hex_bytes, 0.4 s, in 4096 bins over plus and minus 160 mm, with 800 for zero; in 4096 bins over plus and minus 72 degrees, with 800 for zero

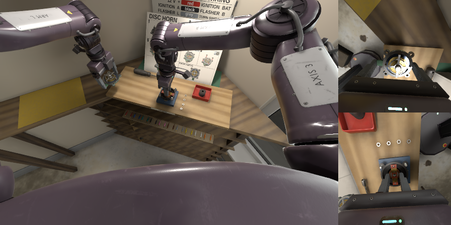R -7 519 426, 0 100 0, -32 0 -95, 26. L -296 482 476, 0 100 0, 33 0 95, 98. Base. Camera 589, 0 87 50, 100 0 0

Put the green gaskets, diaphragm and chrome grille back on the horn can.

80A8076CC800800800C2D800800800800800800272800800800
